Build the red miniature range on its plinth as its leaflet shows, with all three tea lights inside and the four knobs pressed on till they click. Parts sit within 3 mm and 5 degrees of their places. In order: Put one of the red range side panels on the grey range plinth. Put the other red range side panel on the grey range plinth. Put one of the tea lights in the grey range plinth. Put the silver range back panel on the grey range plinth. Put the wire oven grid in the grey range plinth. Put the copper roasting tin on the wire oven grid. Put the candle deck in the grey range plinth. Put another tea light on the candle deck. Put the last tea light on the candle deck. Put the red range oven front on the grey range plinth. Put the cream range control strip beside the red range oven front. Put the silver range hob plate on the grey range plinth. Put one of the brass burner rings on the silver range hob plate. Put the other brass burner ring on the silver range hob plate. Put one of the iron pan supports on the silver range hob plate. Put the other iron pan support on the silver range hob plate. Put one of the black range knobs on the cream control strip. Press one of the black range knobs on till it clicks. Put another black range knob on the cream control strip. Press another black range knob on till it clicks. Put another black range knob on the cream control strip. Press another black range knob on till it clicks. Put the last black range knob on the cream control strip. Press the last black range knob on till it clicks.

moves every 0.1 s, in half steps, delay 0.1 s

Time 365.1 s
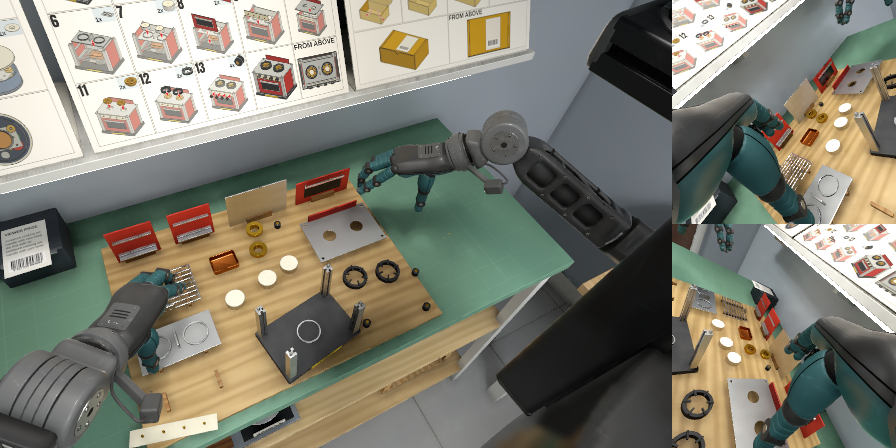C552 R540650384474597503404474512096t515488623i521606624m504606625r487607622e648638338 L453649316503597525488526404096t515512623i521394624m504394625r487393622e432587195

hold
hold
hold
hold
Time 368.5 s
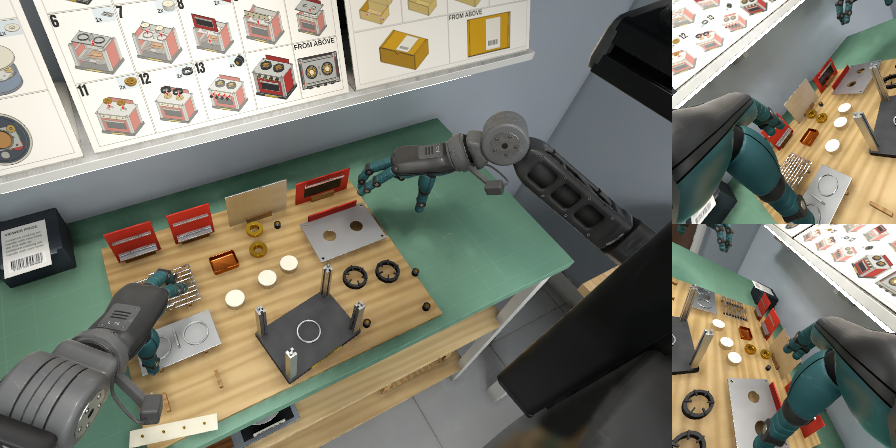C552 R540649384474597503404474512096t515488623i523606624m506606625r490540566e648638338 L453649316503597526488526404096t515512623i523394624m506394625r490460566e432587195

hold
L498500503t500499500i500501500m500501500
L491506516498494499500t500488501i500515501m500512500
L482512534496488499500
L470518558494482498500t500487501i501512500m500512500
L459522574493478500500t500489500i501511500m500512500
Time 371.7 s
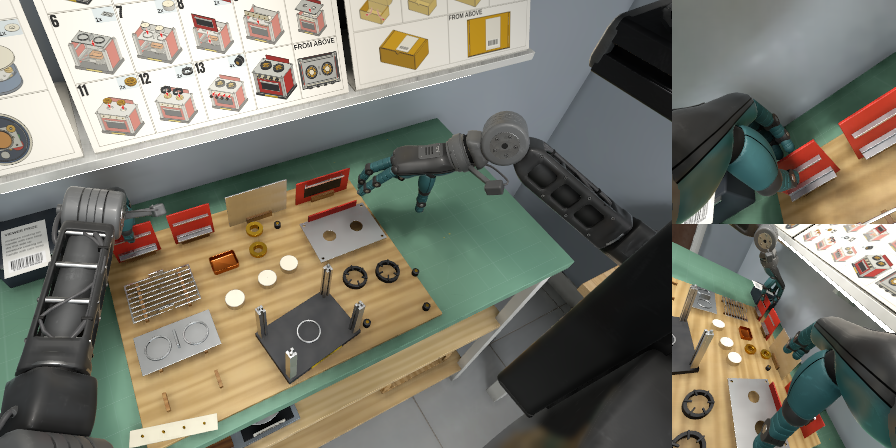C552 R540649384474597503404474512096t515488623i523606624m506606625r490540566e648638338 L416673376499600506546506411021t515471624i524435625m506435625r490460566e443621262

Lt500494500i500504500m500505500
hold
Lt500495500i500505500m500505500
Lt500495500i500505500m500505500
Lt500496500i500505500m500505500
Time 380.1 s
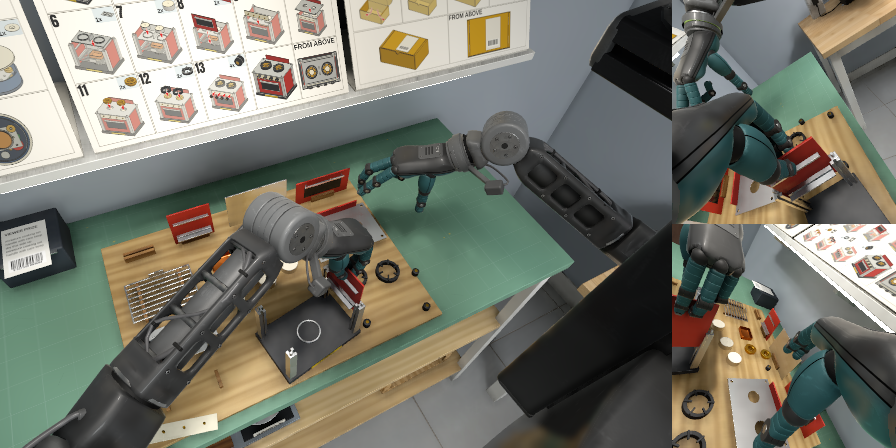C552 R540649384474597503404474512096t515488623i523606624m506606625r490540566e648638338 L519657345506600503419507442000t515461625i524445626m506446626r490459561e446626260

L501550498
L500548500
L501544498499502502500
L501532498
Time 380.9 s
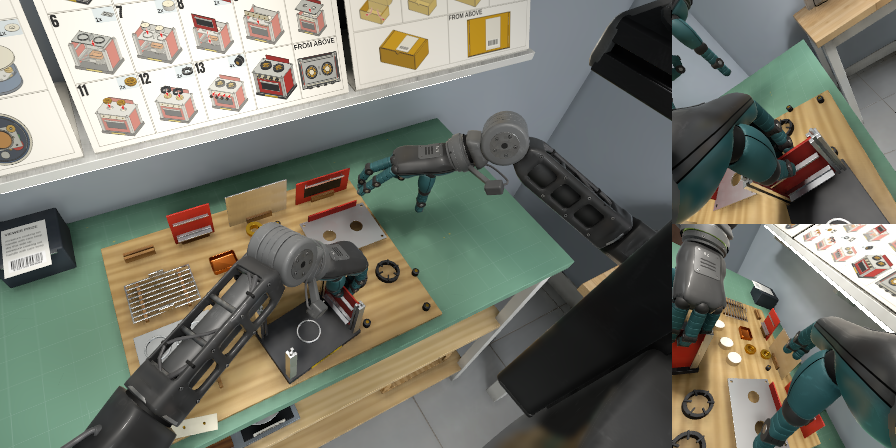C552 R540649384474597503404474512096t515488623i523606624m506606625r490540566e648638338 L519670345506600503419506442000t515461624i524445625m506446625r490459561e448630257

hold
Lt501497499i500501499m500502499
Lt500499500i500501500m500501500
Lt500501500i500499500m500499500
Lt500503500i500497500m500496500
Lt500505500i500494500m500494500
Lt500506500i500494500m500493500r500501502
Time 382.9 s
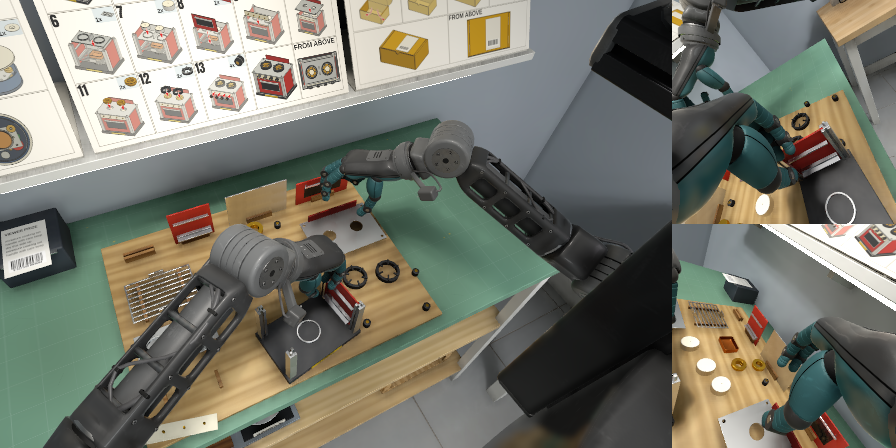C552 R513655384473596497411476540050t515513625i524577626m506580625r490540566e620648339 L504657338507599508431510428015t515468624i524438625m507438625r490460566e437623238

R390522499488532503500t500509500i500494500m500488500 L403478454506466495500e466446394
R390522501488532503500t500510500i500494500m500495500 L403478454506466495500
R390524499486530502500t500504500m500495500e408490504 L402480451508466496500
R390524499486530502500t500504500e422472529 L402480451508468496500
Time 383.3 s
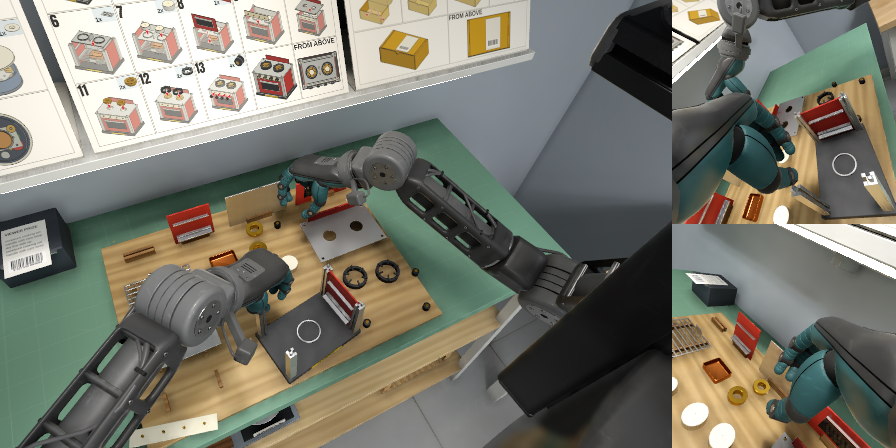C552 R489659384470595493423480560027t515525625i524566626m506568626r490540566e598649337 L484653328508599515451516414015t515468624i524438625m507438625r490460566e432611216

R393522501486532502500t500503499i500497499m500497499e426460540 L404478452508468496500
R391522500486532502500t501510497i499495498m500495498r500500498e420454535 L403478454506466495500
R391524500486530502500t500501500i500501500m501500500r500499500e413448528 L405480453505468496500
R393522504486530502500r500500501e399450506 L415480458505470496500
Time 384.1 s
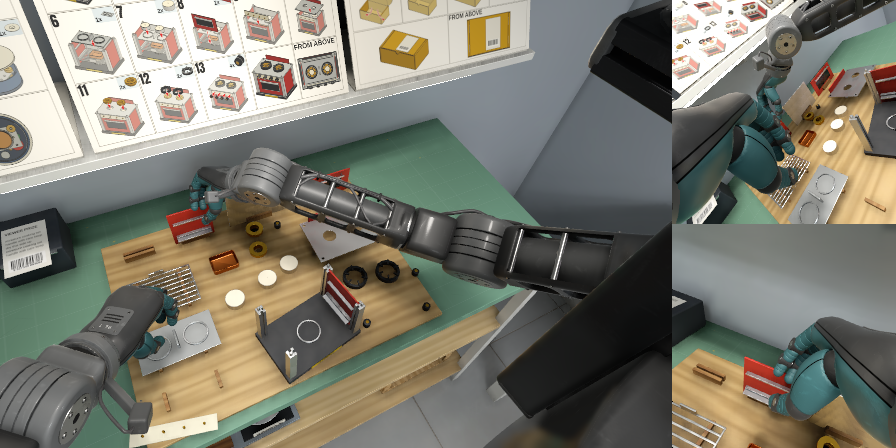C552 R446667385464593489453493588021t515529624i524565625m506565625r490540566e562627345 L452646313505597525488526404015t515468624i524438625m507438625r490460566e433580192

R487506525e480470510 L500500500
Rm500505502
hold
hold
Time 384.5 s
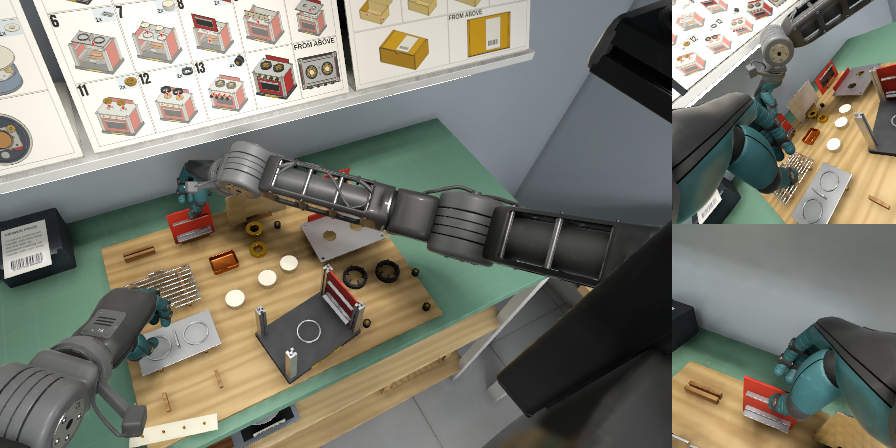C552 R443668389464593489453493588021t515529624i524565625m506565625r490540566e560623346 L451646313505597525488526404015t515468624i524438625m507438625r490460566e433580192

hold
R495510504500502500500
R492518504e488488496
R490520503499502502500e488486499
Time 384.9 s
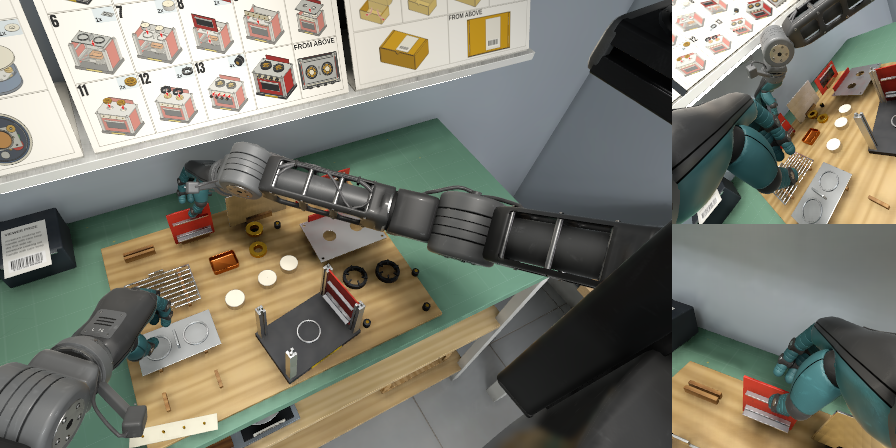C552 R443669390464593489454493589022t515528624i524565625m506565625r490540566e558622346 L451646313504597525488526404015t515468624i524438625m507438625r490460566e433580192

R493516502e492488501
R494516501e491490499
R494512498e491490499
R496508499
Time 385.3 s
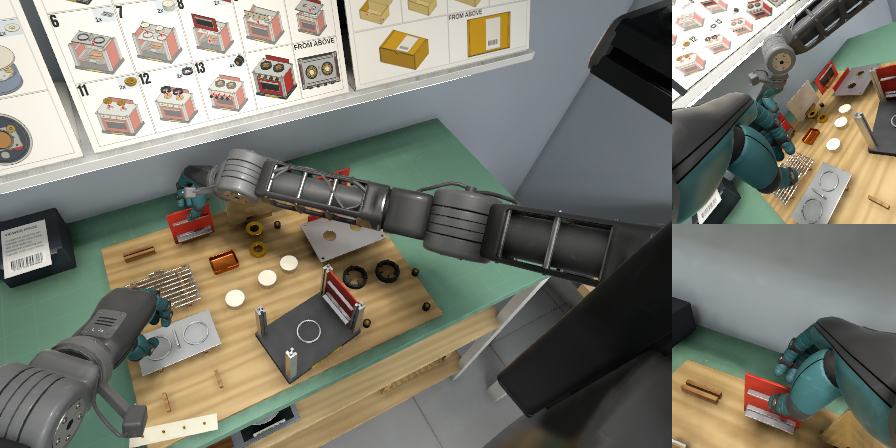C552 R441673390463592489455493589022t515528624i524565625m506565625r490540566e557620346 L451646313504597525488526404015t515468624i524438625m507438625r490460566e433580192

hold
hold
Rt500506500i500495500m500495500
hold
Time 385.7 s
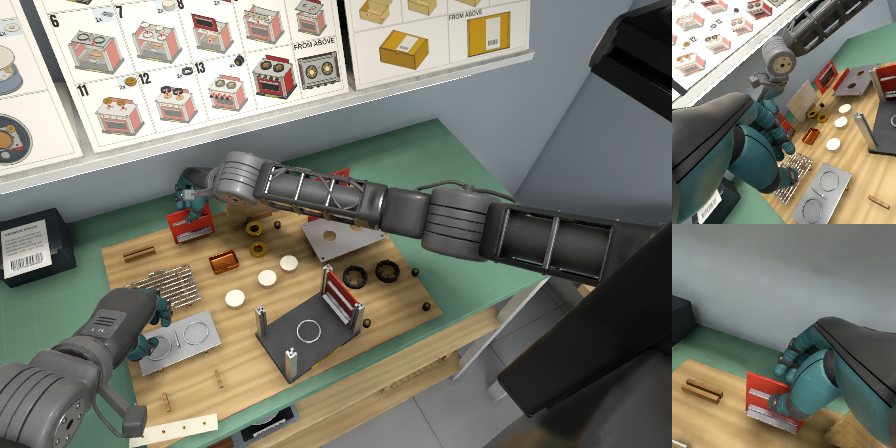C552 R441673390463592489455493589021t515529624i524565625m506565625r490540566e556619346 L451646313504597525488526404015t515468624i524438625m507438625r490460566e433580192

Rt500505500i500495500m500495500
Rt500505500i500495500m500495500
Rt500504500i500495500m500495500
Rt500505500i500494500m500495500
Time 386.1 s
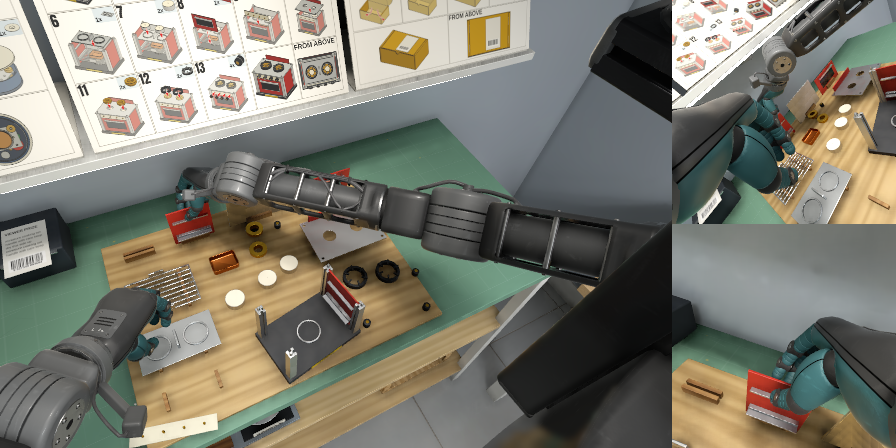C552 R441673390463592489455493589007t515536625i524558626m506558626r490540566e556619346 L451646313504597525488526404015t515468624i524438625m507438625r490460566e433580192

Rt500505500i500494500m500495500
Rt500503500i500495500m500495500
Rt500504498i499498499m500499499r500500499
Rr500500497
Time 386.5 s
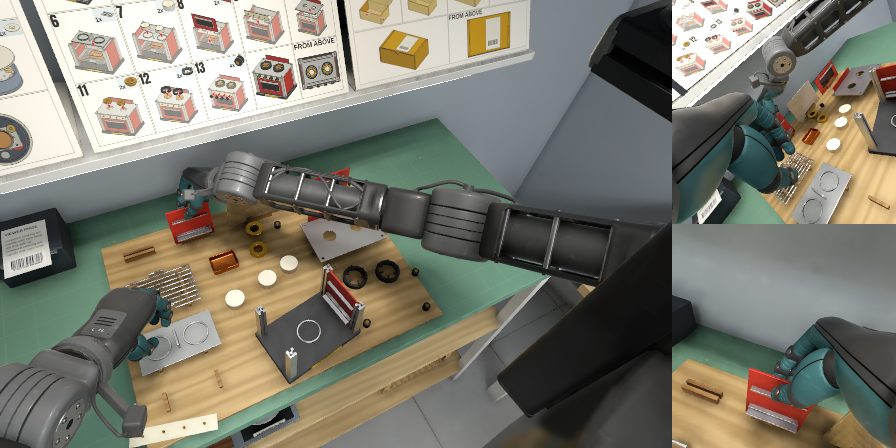C552 R441673390463592489455493589000t515538625i525553626m506553626r490540566e556619346 L451646313504597525488526404015t515468624i524438625m507438625r490460566e433580192

Rt500505498
Rr500500497
hold
hold
R501500498r500501498
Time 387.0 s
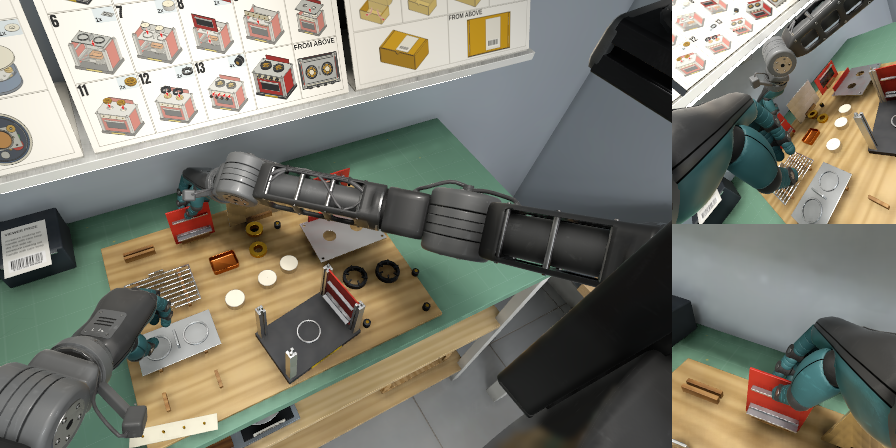C552 R441674390463592489455493589000t515539624i524554626m506554625r490540562e556619345 L451646313504597525488526404015t515468624i524438625m507438625r490460566e433580192

R502500497e507500508
R502500497e507500508
R503496500e505498506
R501484498e506494512
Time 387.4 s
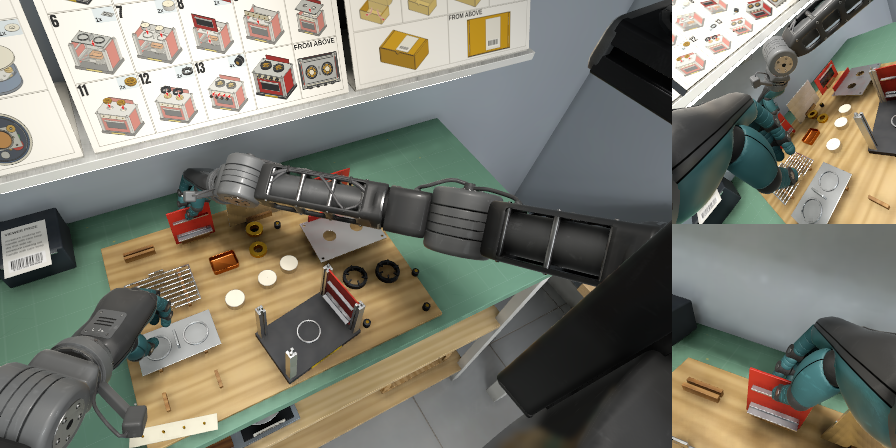C552 R441673389463592489455493589000t515539624i524554626m506554625r490541560e557619347 L451646313504597525488526404015t515468624i524438625m507438625r490460566e433580192

R500470500e507486520
R499462502e508480526
R500460500e510476527
R508464489500500500500e520484530
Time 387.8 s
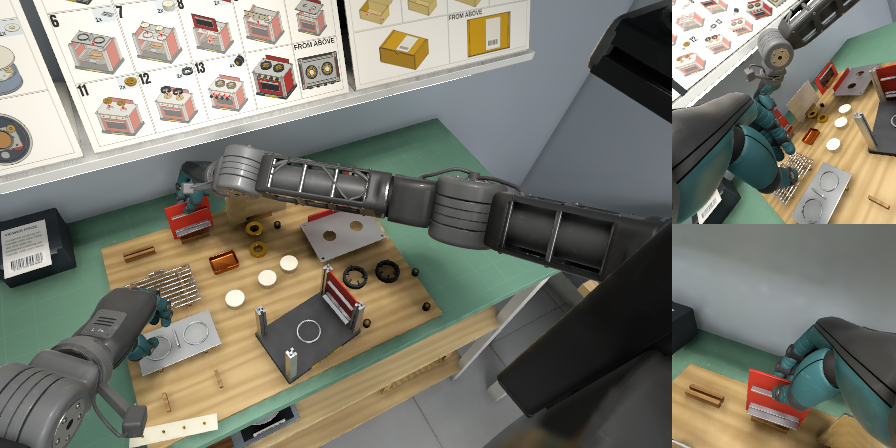C552 R441667389463592489455492589000t515539624i524554626m506554625r490541560e559616351 L451646313504597525488526404015t515468624i524438625m507438625r490460566e433580192

R520470475e535498530
R537474453500498500500e554516532
R551474433500492500500e568526532
R556472427500480500500e574522534
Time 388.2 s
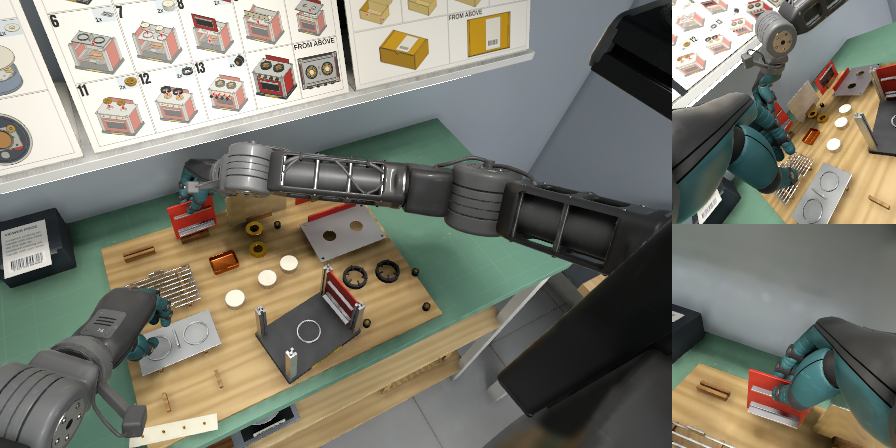C552 R448661381463592489453492588000t515539624i524554626m506555625r490541560e569618358 L451646313504597525488526404015t515468624i524438625m507438625r490460566e433580192

R552470432498468499500e570510533
R543470445498460499500e557506527
R536472454500458500500e547502520
R529476460500458500500
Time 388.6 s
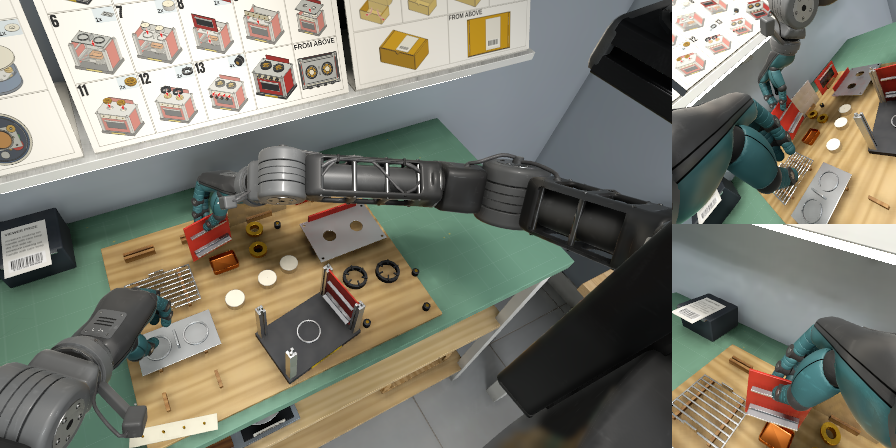C552 R458655368467592480433492574000t515539624i524554626m506555625r490541560e582620363 L451646313504597525488526404015t515468624i524438625m507438625r490460566e433580192

R527476463500460500500t501503499i499497499
R526476464500460500500
R527474463500458500500
R527474463498458499500
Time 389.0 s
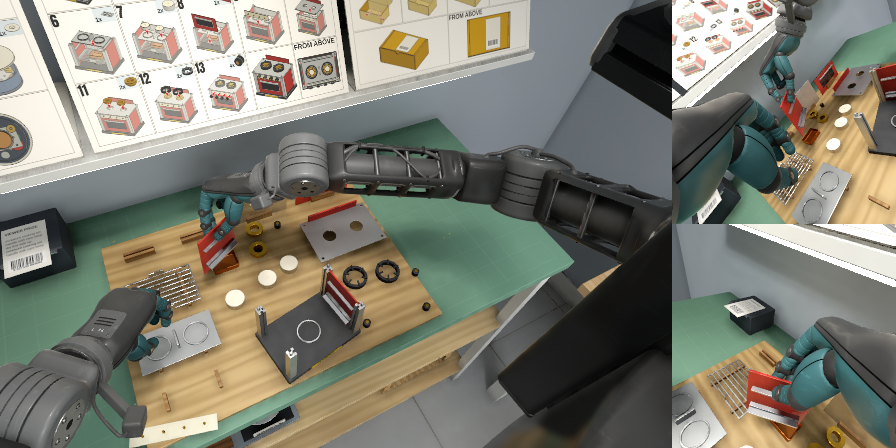C552 R464651360475593473415492552000t515539624i523553626m506555625r490541560e588617367 L451646313505597525488526404015t515468624i524438625m507438625r490460566e433580192

R527474463498460499500
R526476462500460500500
R527476460500460500500
R526476462499458502500
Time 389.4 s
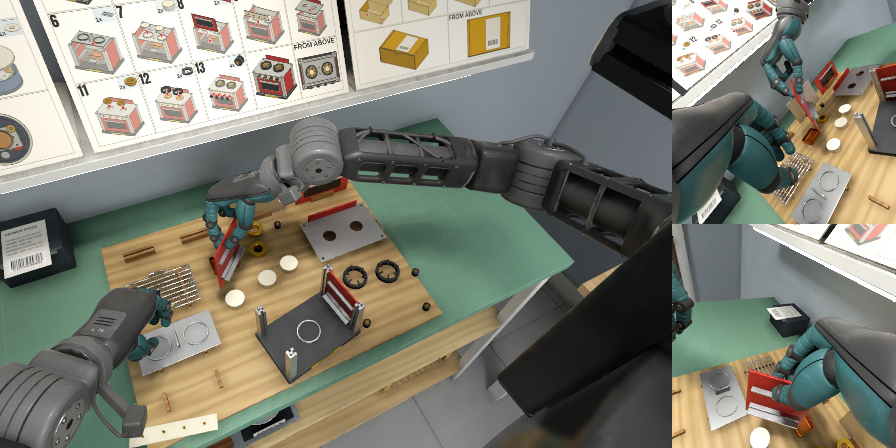C552 R470646351484593467404492525000t515539624i523553626m506555625r490541560e591614369 L451646313505597525488526404015t515468624i524438625m507438625r490460566e433580192

R527476463497458500500
R527478463498460499500
R527478460500460500500
R527480460500460500500
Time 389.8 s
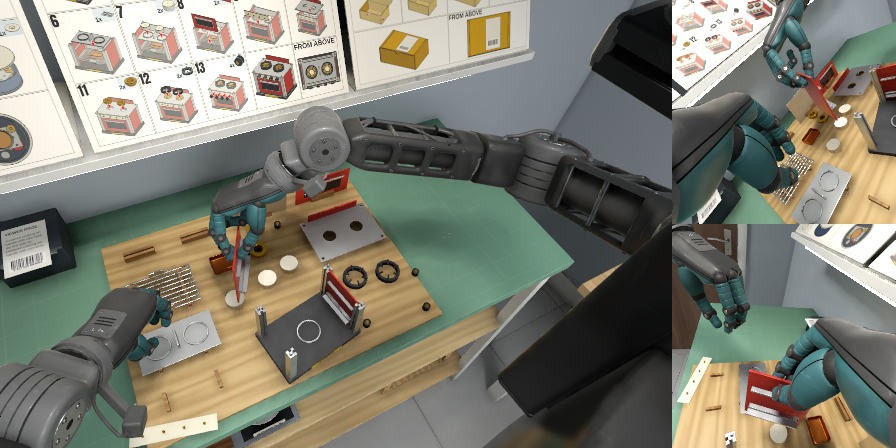C552 R476641343494593463400492497000t515539624i523553626m506555625r490541560e592613370 L451646313504597525488526404015t515468624i524438625m507438625r490460566e433580192

R528482458500460500500
R528484458500460500500e489492502
R528486458500460500500
R528492458498460499500
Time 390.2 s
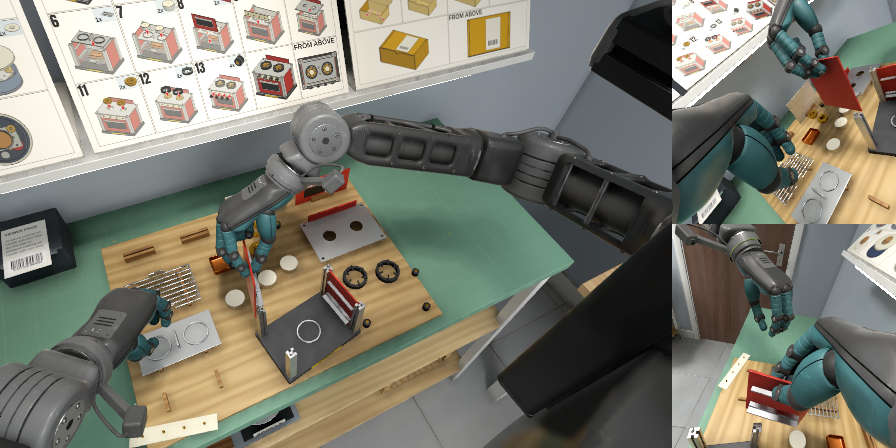C552 R482638335505593463405492469000t515539624i523553626m506555625r490541560e590612370 L451646313504597525488526404015t515468624i524438625m507438625r490460566e433580192

R529494457498460499500
R526500457500462500500
R524504463501464498500
R517516473501474498500
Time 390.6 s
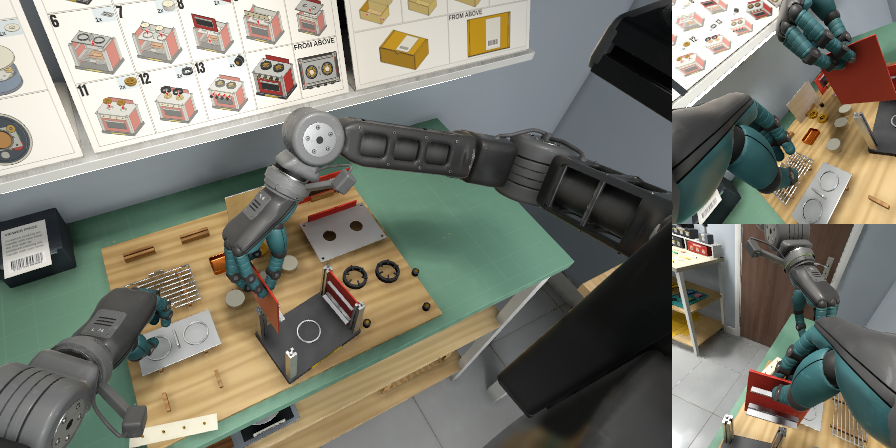C552 R488638327515593466417493444000t515539624i523553626m506555625r490541560e587613369 L451646313504597525488526404015t515468624i524438625m507438625r490460566e433580192

R509522484500486500500
R505518494
hold
hold
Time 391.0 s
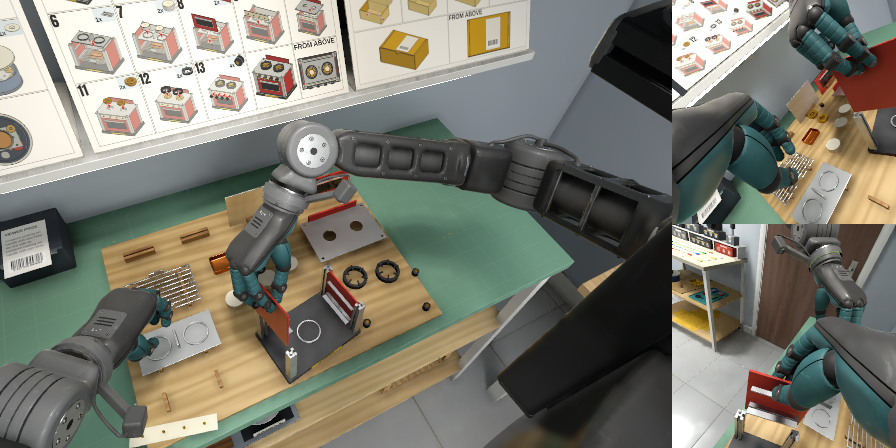C552 R489641324517593467421493439000t515539624i523553626m506555625r490541560e586614368 L451646313504597525488526404015t515468624i524438625m507438625r490460566e433580192

hold
hold
R500500500
hold
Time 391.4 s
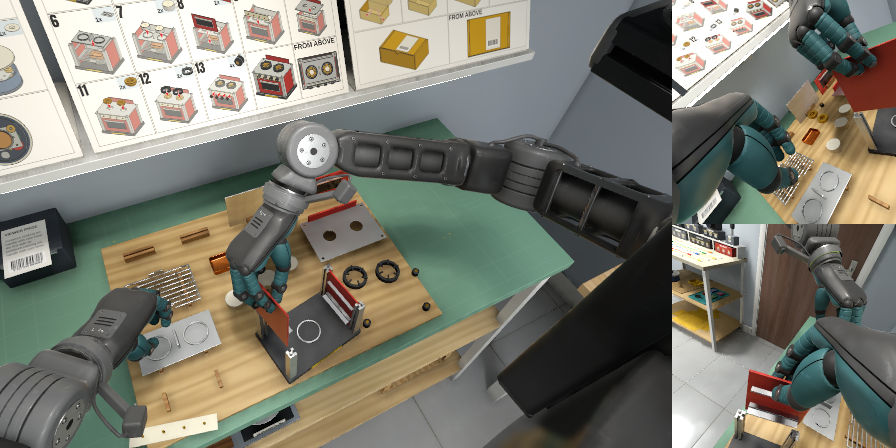C552 R489641325517593467421493439000t515539624i523553626m506555625r490541560e586614368 L451646313504597525488526404015t515468624i524438625m507438625r490460566e433580192

hold
R504500498501506498500
R507500498504510498500
R508506499504510498500
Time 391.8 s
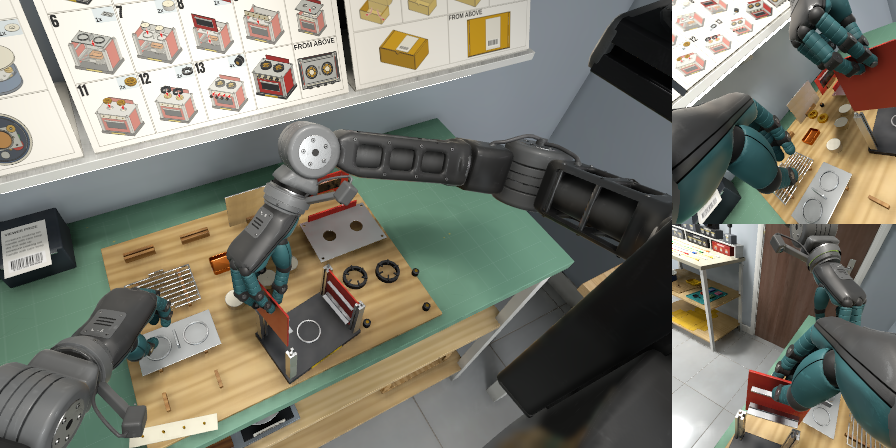C552 R490641324517593467419494442000t515539624i523553626m506555625r490541560e587614369 L451646313504597525488526404015t515468624i524438625m507438625r490460566e433580192

R504510501504506498500
R503514500
R500514500
R500510500
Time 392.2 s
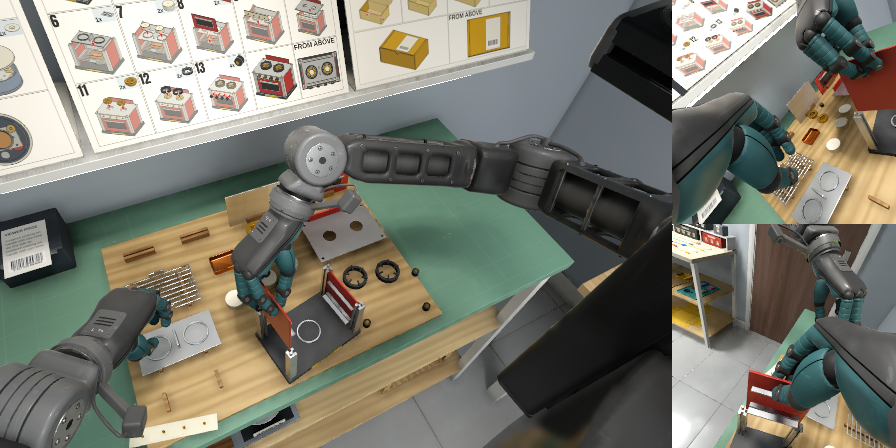C552 R491644324517593468417496444000t515539624i523553626m506555625r490541560e589615369 L451646313504597525488526404015t515468624i524438625m507438625r490460566e433580192

hold
hold
hold
hold
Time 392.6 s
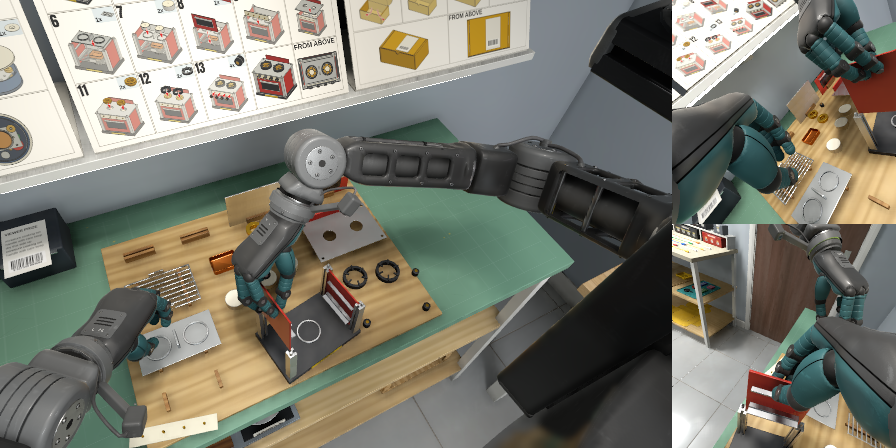C552 R491645324517593468417496444000t515539624i523553626m506555625r490541560e589615368 L451646313504597525488526404015t515468624i524438625m507438625r490460566e433580192

hold
hold
R500502500
R500504500502502501500
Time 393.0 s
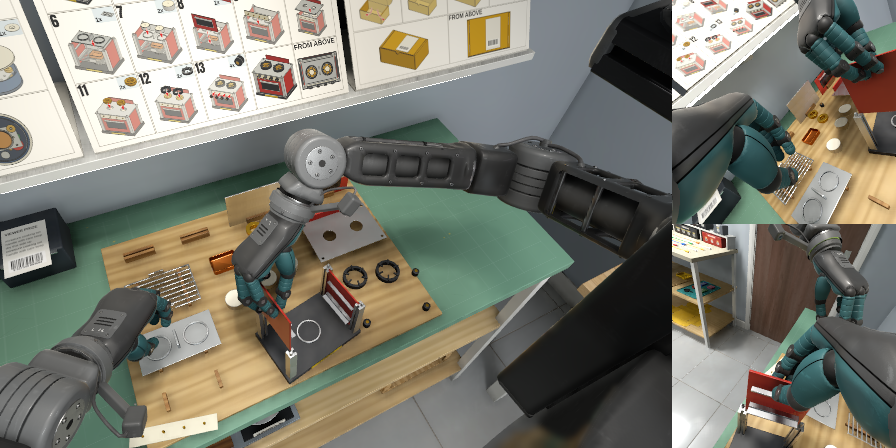C552 R491645324517593468417496444000t515539624i523553626m506555625r490541560e589615368 L451646313504597525488526404015t515468624i524438625m507438625r490460566e433580192

R500506500
R500506500
R500506500
R501504498
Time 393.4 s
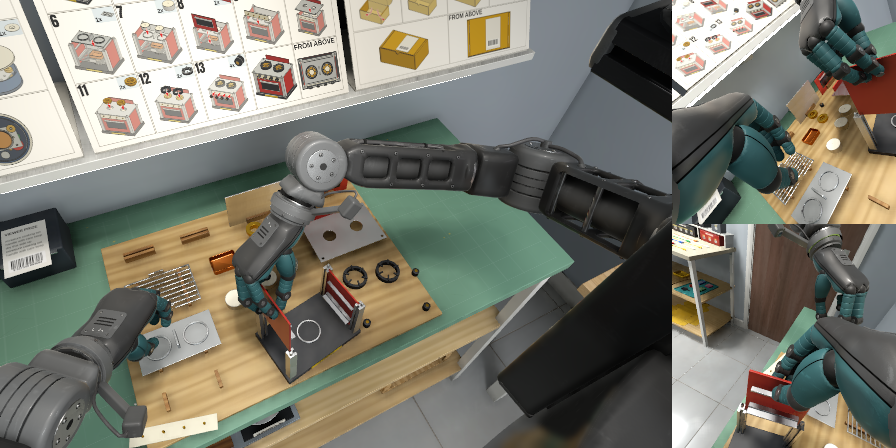C552 R491646324516594469417496445000t515539624i523553626m506555625r490541560e589616368 L451646313504597525488526404015t515468624i524438625m507438625r490460566e433580192

R502502501
hold
R498500503
R496502502
